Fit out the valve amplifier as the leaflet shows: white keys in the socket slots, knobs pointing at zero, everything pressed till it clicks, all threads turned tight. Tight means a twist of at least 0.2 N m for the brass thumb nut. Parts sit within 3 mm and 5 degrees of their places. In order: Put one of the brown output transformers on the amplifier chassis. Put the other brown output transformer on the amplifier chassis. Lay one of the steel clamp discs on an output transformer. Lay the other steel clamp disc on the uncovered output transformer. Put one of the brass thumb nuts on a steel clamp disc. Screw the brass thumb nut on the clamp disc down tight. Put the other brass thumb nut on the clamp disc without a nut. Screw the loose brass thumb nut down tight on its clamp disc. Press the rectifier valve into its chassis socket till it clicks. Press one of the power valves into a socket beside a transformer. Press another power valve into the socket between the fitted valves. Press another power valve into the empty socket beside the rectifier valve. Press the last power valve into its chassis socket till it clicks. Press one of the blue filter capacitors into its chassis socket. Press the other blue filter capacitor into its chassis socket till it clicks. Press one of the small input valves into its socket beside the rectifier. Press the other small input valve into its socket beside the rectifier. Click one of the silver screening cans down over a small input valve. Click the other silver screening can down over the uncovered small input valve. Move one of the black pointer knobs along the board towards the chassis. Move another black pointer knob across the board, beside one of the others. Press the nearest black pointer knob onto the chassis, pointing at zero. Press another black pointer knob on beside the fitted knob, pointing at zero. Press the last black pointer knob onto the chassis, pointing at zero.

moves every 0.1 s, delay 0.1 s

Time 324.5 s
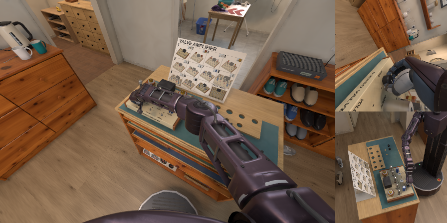C551 R461633371513593534410497543016t511525604i520554605m505553605r491536547l482535543e525576305 E505552

R500511500
R501513501r500500499
Rt506528488
R502512500t506529487m497485493
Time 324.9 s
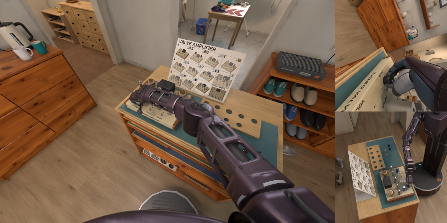C551 R461634372512593535410496544015t510525603i520553604m507552605r491536547l482535543e523577305 E505552

hold
hold
R501504500t506525491i499489497m499487495
R501497499t506522492i499491497m500489495
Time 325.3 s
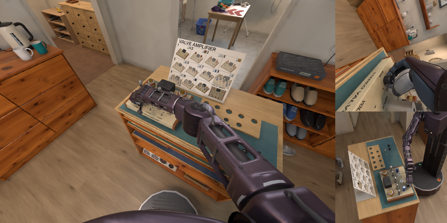C551 R461634372512593534410496544015t509525603i520553604m504553605r491536547l482535543e524576305 E505552

R501496499t506519494i499492498m500489496
Rt504518495m501490496
Rt502511497i499495499m500493497
R500498498t502510497
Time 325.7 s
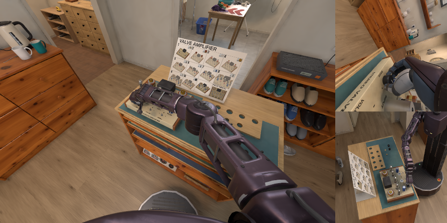C552 R461633371513593534410497544017t511525604i520554605m505554606r491536547l482535543e526576304 E505552

Rt502511496m499491496
Rt501506498i499497499m500495498
R500500498t500501500i500499500m501500500
Rt500498500i500502500m501502500
Rt500496500i500504500m500504500
R500500499t501492500i500509500m500509499r500500501l500500501
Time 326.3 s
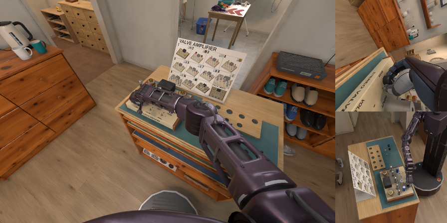C552 R461633371513593534410497544022t510522604i520557605m506557606r491536547l482535543e526576304 E505552

Ri500509500m500509499r501497503l500500503
Rt502496500i500504500m500505499r500498505l500499503
Rt502506501i500495500m500495500r500498507l501498506
Rt501506500i500495500m500495500r500500506l501498505
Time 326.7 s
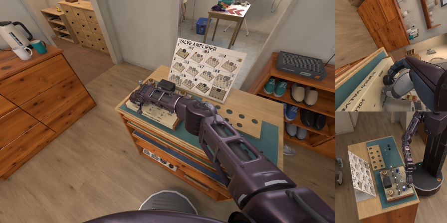C552 R461633371513593534410497544033t512517604i520563605m506563605r491534552l482534547e525576304 E505552

Ri500495500m500495500
Rt500505500i500495500m500495500
Rt500503500m500495500
Rt500503500i500495500m500495500
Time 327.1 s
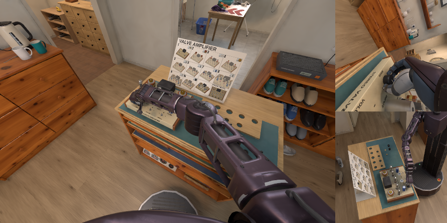C551 R461633371513593534410497544021t513523605i520556605m506556606r492534556l482533550e525576304 E505552

Rt500501500i500499500m500499500
Rt501506498i499497499m500497498r500500499l500500499
Rt501512496i499495498m499495497r500500497l500500498
Rt502515495i499493498m499493497
Rl501500498
R499499499500502500500t502513496r500500498l501500498
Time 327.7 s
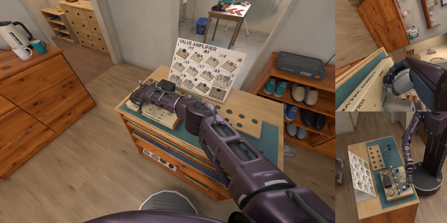C552 R461633371513593534410497544018t512525604i520555605m505555605r492534553l482533548e525576304 E505552

R499499499500504500500i499493498r500500498
R499499499501505500500r500500498l500500498
R499499499501505500500
R499499499500506500500r500500498l500500498
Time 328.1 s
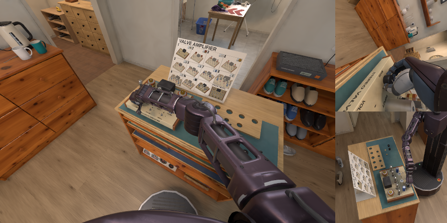C552 R461633371515593533413496548018t512524604i520555605m505555605r492534551l483533546e525576304 E505552

R499499499500505500500
R499499499500503500500
Rr500501498l500501499
hold
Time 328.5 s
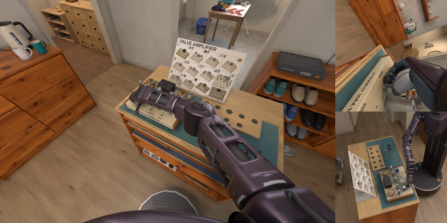C552 R461633371516593532415497553018t512524604i520555605m505555605r492533549l482533545e524576304 E505552

hold
Rt501507498i499497499m500497499
Rt499500500i500499500m500500501r500499501l500499501
Rt500498500i500502500m500502500
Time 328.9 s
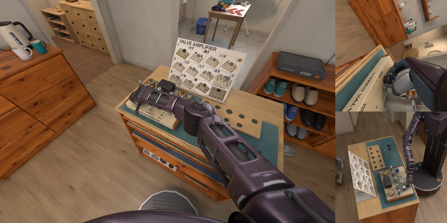C552 R461633371516593532415497553020t511523604i520555605m505556606r492534548l482533544e524576304 E505552

R500499499t500496500i500504500m500504500
Rt501494500i500507500m500507499r500500501l500500501
Rt501494500r500500502l500500503
Rt501496500m500503500r500501504
Rr500500504l501499502
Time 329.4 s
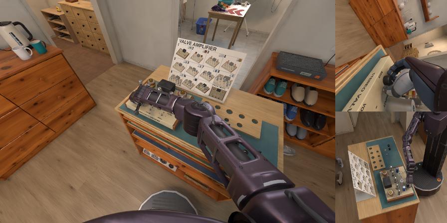C551 R461633371516593532415497553033t512517604i520562605m505562605r492533550l482533546e524576304 E505552

Rr500500502l501499502
Rr500500502l500500501
Rl500500501
Rl500500501
Rr499500501l500500501
Rt500504500i500496500m500496500
hold
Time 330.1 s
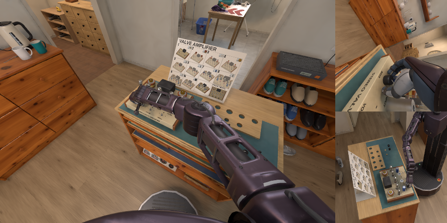C551 R461633371517593532415497553034t512516604i520562605m505562605r492534555l482532549e524576304 E505552

Ri500496500m500496500r500500501
Rt500503500i500496500m500496500
Rt500503500i500496500m500496500
Ri500496500m500496500
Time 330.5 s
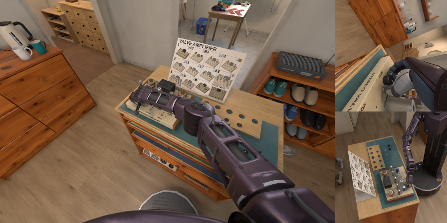C551 R461633371516593532415497553024t512520604i520557605m505557605r491534556l482532550e524576304 E505552

Rt500503500i500496500
Rt500503500i500501500m500501500
Rt501500500i499499500m500499500
Rt501505499i499496499m500496499r500500499
Rt501510497i499493498m500493497r500500497l501501498
Rt501513497i499492498m500492497
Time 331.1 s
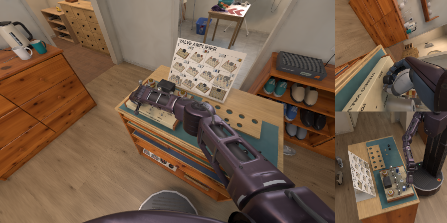C552 R461633371517593532415497553019t513523604i520554605m505554605r492534554l482533549e524576304 E505552

hold
R500499498500498500500t501513497i499492498r500500498l500500498
R500499499500496500500m500492497r500500498
R500499499500495500500r500500498l500500498
R500499499501495500500
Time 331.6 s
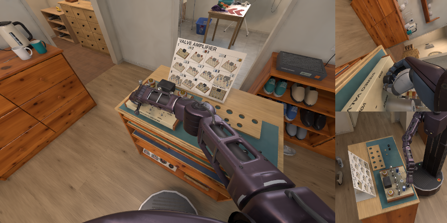C552 R461633371515593532414497550018t513524604i520554605m505554605r492534552l482533546e525576304 E505552

R500499499501495500500m500493497r500500498l500501498
R500499498500495500500
Rt500508498i499494499m500495499r500501498l500501498
Rt500509497i499494498m500495498r500501498
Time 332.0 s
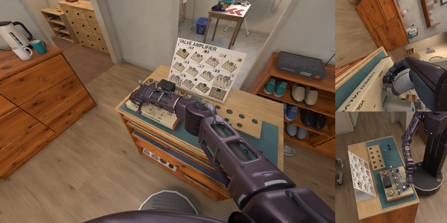C552 R461633371513593534410497544018t513524604i520554605m505554605r492534550l482534544e525576304 E505552

Rt500510497i499493498m500494498
Rt500509498r500501499l500501499
Rt500510497
Rt500505499i499496499m500497499
Rt500501500i500501500m500501500r500499500l500499501
Rt500498500i500502500m500502500
Rt500496500i500504500m500504500
Rt500493500i500507500m500508500r500500502l500500501
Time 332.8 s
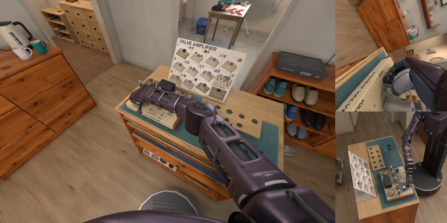C552 R461633371513593534410497544022t513522604i520556606m505556606r492534548l481534544e525576304 E505552

Rm500508499r500500503l501498502
Rt500497500m500505499r500499503l501499504
Rm500501499r500500505
Rm500499500l500500503
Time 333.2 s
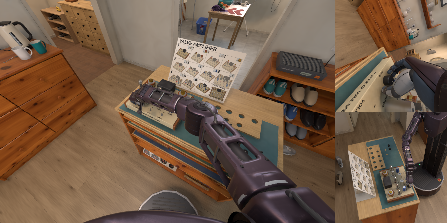C551 R461633371513593534410497544034t513516604i520563606m505564605r492533551l482533547e525576304 E505552

Rl500500503
Rr500500502l500500501
Rl500500501
hold
R500498499
R500488499
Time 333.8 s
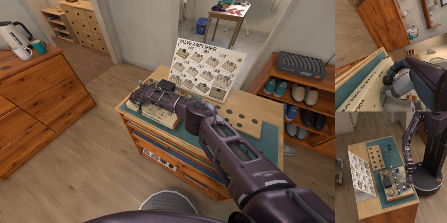C551 R461633371513593534410497544034t513516604i520563606m505563605r492534555l482533550e526576304 E505552

R500476499
R500465499e510479509
R500457499
R499453499
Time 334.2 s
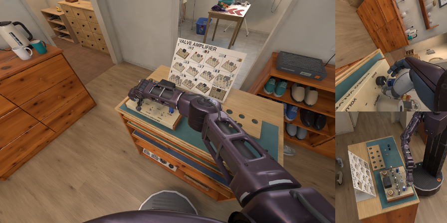C552 R461622371513593534410497544034t513516604i520563606m505563605r492534555l482533550e530569307 E505552

R499454499
R500462499
R500471499
R499484499
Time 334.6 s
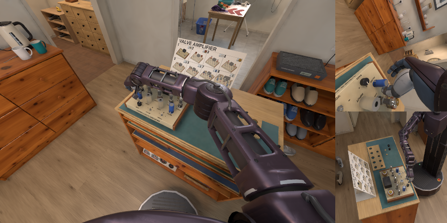C551 R461605371513593534410497544034t513516604i520563606m505563605r492534555l482533550e532561309 E505552

R499494499
hold
hold
B499498504
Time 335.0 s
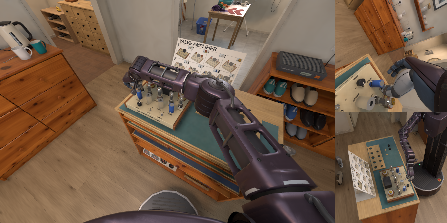C552 R461603371513593534410497544034t513516604i520563606m505563605r492534555l482533550e532560309 E505552

B496490515
B492479530
B489468545
B488459557
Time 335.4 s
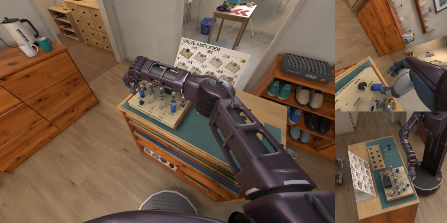C552 R462603370514593534410497544034t513516604i520563606m505563605r492534555l482533550e534560308 E505552

B487453564
B485450569
B485451568
B486454564
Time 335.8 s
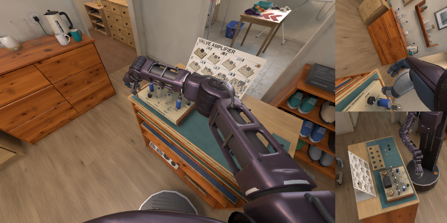C551 R461603371513593534410497544034t513516604i520563606m505563605r492534555l482533550e532560309 E505552

B488459557
B490468546
B493478531
B497490514
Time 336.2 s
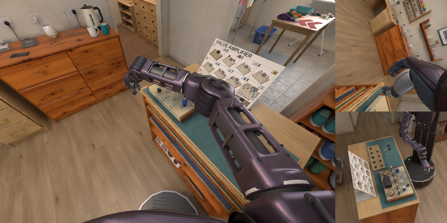C551 R461603371513593534410496544034t513516604i520563606m505563605r492534555l482533550e531560310 E505552

hold
hold
hold
hold
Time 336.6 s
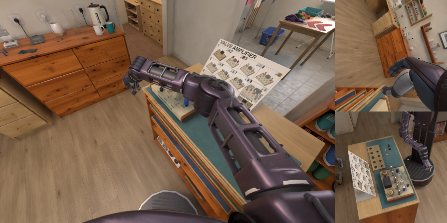C552 R461603370513593534410497544034t513516604i520563606m505563605r492534555l482533550e532560309 E505552

hold
hold
hold
hold
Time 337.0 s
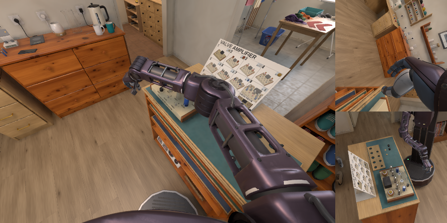C551 R461603371513593534410497544034t513516604i520563606m505563605r492534555l482533550e532560309 E505552

hold
R512502490500498500500t500499500m500501500
R524505482500495500500
R537509474500493500500
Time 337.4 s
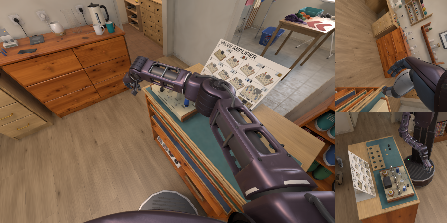C552 R464604368513593534409497542034t513516604i520563606m505563605r492534555l482533550e540561310 E505552

R543510470500492500500
R546511467499491499500
R545511467499491499500e556505487
R545512466499491499500e555503483
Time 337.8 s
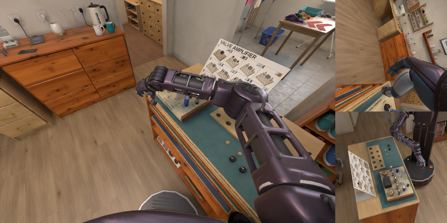C552 R481608357509593536405497532035t513516604i520563606m505563605r492534555l482533550e562564306 E505552

R546512466499491499500e554501479
R546512467499491500500
R546512467499491500500
R546512466500491499500
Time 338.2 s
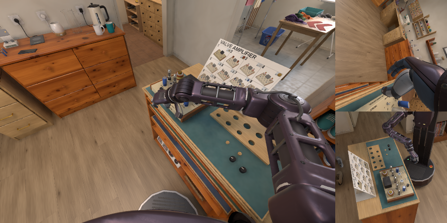C551 R499612344505593537402497520035t513516604i520563606m505563605r492534555l482533550e583565296 E505552

R545511466500490499500
R544511467499490499500
R545511467499491499500
R545511467500491499500
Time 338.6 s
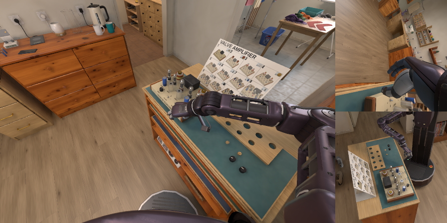C551 R518617331501593537400498507035t513516604i520563606m505563605r492534555l482533550e600564282 E505552

R545512467500491500500
R546512467499491500500
R545511468499491499500
R545511468500491499500
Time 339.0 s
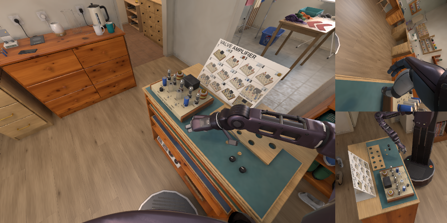C551 R537622317496593537400498494035t513516604i520563606m505564605r492534555l482533550e612561263 E505552

R545512468500491499500
R545512468500491500500
R545511468499491500500
R545511468499491499500
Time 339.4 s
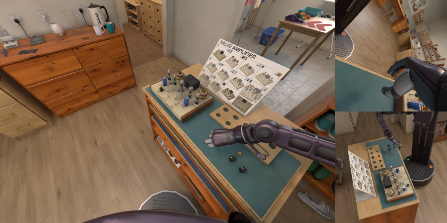C551 R555627304492593537402499482035t513516604i520563606m505564605r492534555l482533550e617558245 E505552

R545512468500491499500
R545512468500491499500
R544511470500491499500
R536509475500493500500
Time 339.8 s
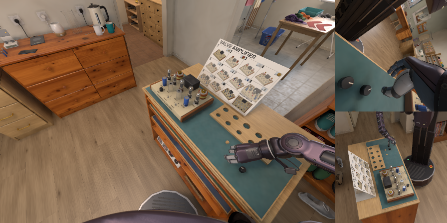C551 R574631291488593536405500469035t513516604i520563606m505564605r492534555l482533550e618554232 E505552

R528507481500494500500
R515504489
hold
hold
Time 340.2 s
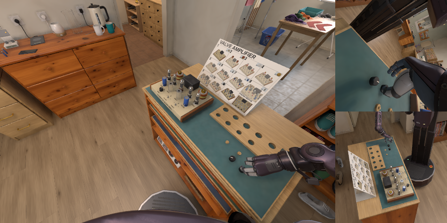C551 R583634284486592535407500463035t513516604i520563606m505564605r492534555l482533550e618552229 E505552

hold
hold
hold
R499500502
hold
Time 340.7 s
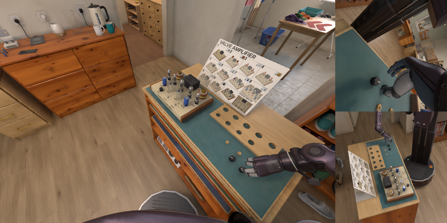C551 R583634284486593535407500463035t513516604i520563606m505564605r492534555l482533550e618552229 E505552

hold
hold
R499513500i500499500
R499525500t500505499i499496499m500497499
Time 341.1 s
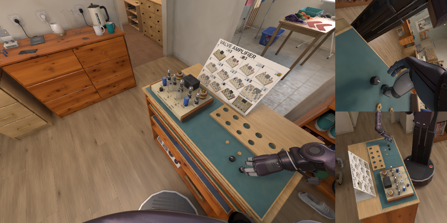C551 R583634285486592535407500463035t513516604i520563606m505564605r492534555l482533550e618553230 E505552

R499529501t499500500i500499500m500499500
R500524501500500499500t500505500i500497500m500498500
R499514500t500498500i500501500m500501500
R499505499t500499500m500500501
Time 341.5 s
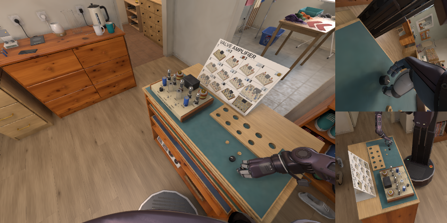C551 R583645285486593535407500463030t513518604i520560605m505562605r492534555l482533550e618557235 E505552

hold
Rt500504500i500496500m500495500
Rm500494499
Ri500496500m500494499
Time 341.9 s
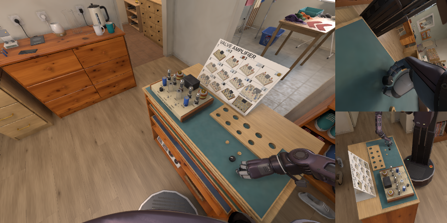C551 R584645285486593535407500463028t513519604i520559605m505560605r492534555l482533550e618557235 E505552

Rt500503500i500495500m500495500
Rm500496500
Rt500498500i500495500m500501500
Ri500495500m500501500
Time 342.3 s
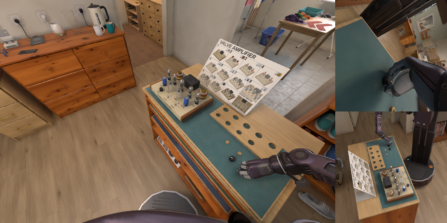C551 R584645285486593535407500463021t513521604i520555605m505555605r492534555l482533550e618557235 E505552

Rt500505499i500498499m500497499
Rt501512498i499498499m500494499r500500498l501500498
Rt501511498i499499499m500495499
Rt501507499m500497499r500500497
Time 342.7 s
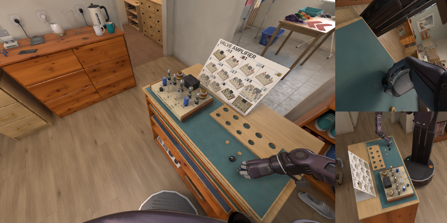C551 R584645285486593535407500463019t513522604i520553605m506554605r492534554l482533549e618557235 E505552

Rt500507499i500496499m500495498l500500498
Rt500508498r500500498
Rt500509498r500500498l500500498
Rt500510498i499495499m499494498r500500498l501501498
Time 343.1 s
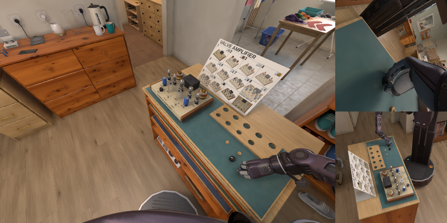C551 R584645285486593535407500463019t513522604i520553605m506554605r492534552l482533547e618557235 E505552

Rr500500498
R497493502500501500500
R495480505500502500500r500501498l500500498
R486474515500506500500
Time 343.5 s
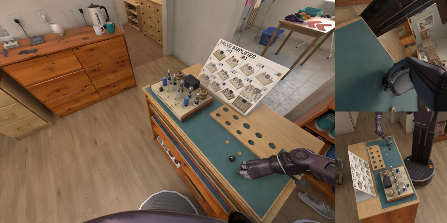C551 R583644285487593535407500464019t513522604i520553605m505554605r492534550l483534545e618556233 E505552

R474480530500512500500
R465487541500517500500
R463491544500519500500m500494498r499501499l500501500e498508527
R462492545500520500500t501512497m500493498e496508532
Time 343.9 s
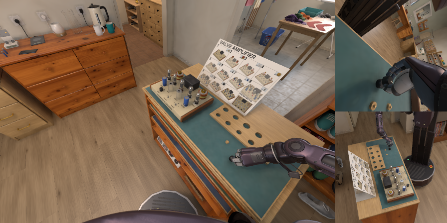C551 R573636298493593537402500481019t513522604i520553605m505554605r492534548l482534543e618558240 E505552

R462492545500520500500t501513496i499494498m500492497e494506537
R461491544500519500500t501515496i499493498r500501499
R461491544501519500500
R460491545501520500500
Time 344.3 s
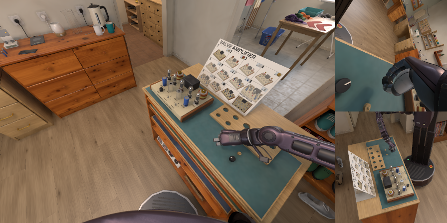C551 R559633316504593536400501508018t513523604i520552605m505554605r491536547l482535543e614560256 E505552

R461491545501520500500
R462491545501520500500
R462492545501520500500
R462492545501520500500
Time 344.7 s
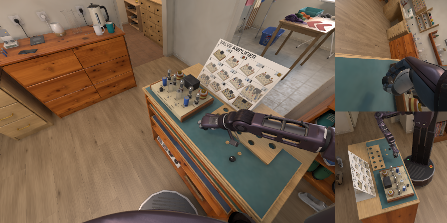C551 R544630334513593534406500535018t513523604i520552605m505554605r492536547l482535543e605566274 E505552

R462492545501520500500
R462492544501520500500
R461492545501520499500
R462492544501519499500
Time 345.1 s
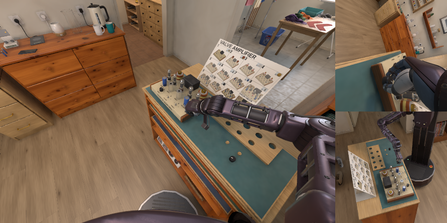C551 R529626353522593530420500560018t513523604i520552605m505554605r492536547l482535543e589572290 E505552

R462491545501520499500e446502535
R462491545500520500500
R463491545501519499500
R464494542501518499500
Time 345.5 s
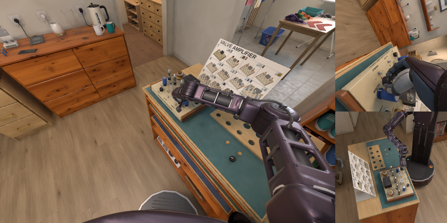C552 R514623371529593522439500579018t513523604i520552605m505554605r492536547l482535543e565572303 E505552

R467499538501517499500
R475506529501514500500
R485515516501508499500
R494517505
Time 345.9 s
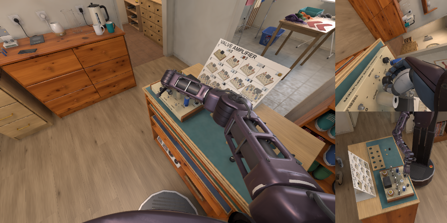C552 R503623385533593516457500590018t513523604i520552605m505554605r492536547l482535543e542572307 E505552

R499510500500501499500
hold
hold
R500500499
